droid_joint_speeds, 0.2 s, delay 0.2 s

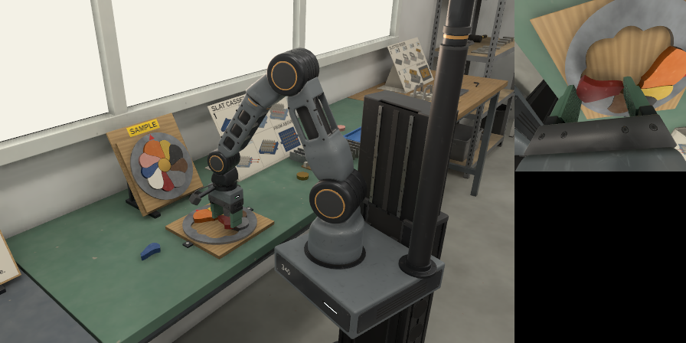R joints 64 18 130 0 32 -78, 207 -307 63, 0 0 -100, 23 -97 0, 69. Torso joints 514. Base. Camera 753 708 755, -49 -76 -43, -84 55 -2

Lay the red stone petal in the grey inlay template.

[0.01, 0.01, 0.01, 0.00, -0.01, -0.01, 0.46, 0.000, 0.000, 0.000, 0.00]
